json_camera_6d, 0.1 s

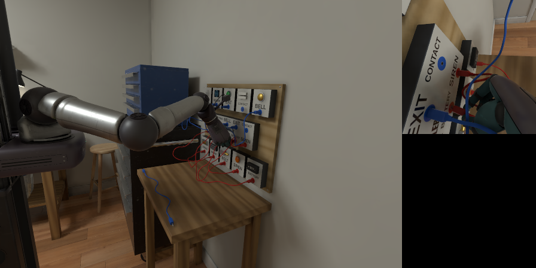R 129 32 918, 39 42 82, 36 75 -56, 0, tips 11 35 124, 16 55 126, 7 44 71, -10 40 63, -21 39 57. Base. Camera 456, 4 -97 -23
{"arm": {"position": [0.129, 0.032, 0.918], "rotation": [0.846, -0.513, -0.142, 0.358, 0.746, -0.561], "gripper": 0.000, "thumb": [0.011, 0.035, 0.124], "index": [0.016, 0.055, 0.126], "middle": [0.007, 0.044, 0.071], "ring": [-0.010, 0.040, 0.063], "little": [-0.021, 0.039, 0.057]}, "base": [0.000, 0.000, 0.000]}

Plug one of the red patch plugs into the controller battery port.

{"arm": {"position": [0.137, 0.028, 0.924], "rotation": [0.845, -0.515, -0.145, 0.360, 0.747, -0.559], "gripper": 0.001, "thumb": [0.016, 0.046, 0.121], "index": [0.019, 0.042, 0.121], "middle": [0.007, 0.044, 0.069], "ring": [-0.010, 0.041, 0.062], "little": [-0.021, 0.040, 0.056]}, "base": [0.000, 0.000, 0.000]}
